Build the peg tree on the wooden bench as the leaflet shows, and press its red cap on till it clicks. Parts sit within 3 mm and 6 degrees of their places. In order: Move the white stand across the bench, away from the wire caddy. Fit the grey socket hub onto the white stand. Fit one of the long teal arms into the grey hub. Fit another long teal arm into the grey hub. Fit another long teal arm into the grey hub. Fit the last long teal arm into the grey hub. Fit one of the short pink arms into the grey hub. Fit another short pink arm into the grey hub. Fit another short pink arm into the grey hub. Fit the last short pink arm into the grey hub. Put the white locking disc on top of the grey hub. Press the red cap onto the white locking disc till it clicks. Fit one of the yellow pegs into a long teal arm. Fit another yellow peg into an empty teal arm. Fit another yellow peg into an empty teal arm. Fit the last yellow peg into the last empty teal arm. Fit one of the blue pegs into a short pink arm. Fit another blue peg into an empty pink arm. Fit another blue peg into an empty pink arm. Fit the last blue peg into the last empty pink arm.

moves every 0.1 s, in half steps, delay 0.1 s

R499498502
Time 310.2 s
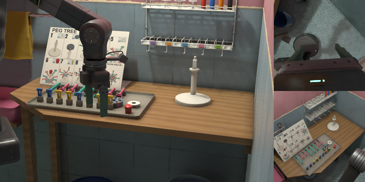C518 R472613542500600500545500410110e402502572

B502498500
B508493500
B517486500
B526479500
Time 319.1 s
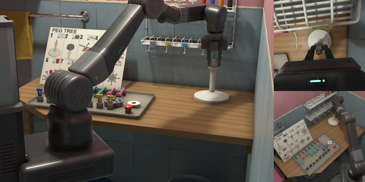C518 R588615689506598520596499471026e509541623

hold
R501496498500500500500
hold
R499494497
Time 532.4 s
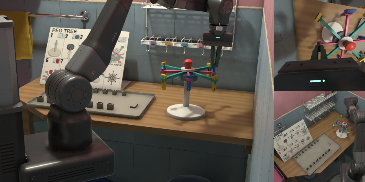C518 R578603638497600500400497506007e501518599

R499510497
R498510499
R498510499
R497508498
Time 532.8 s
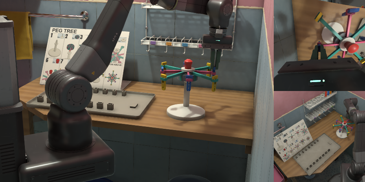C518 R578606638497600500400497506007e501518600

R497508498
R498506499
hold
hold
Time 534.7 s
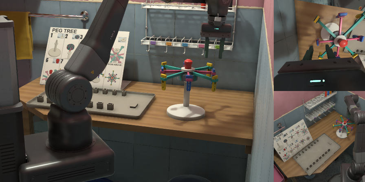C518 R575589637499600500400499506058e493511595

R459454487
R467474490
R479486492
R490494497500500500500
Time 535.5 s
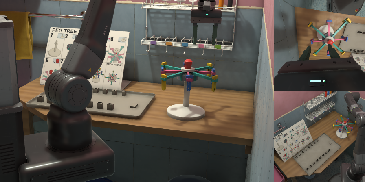C518 R566580635500600500400500506059e486507591

hold
hold
hold
hold
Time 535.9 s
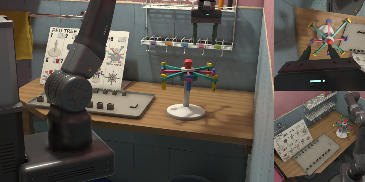C518 R566580635500600500400500506059e486507591

hold
hold
hold
hold
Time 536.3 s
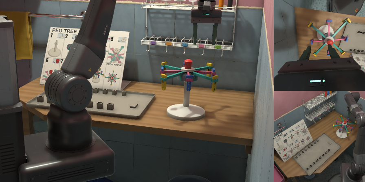C518 R566580635500600500400500506059e486507591

done
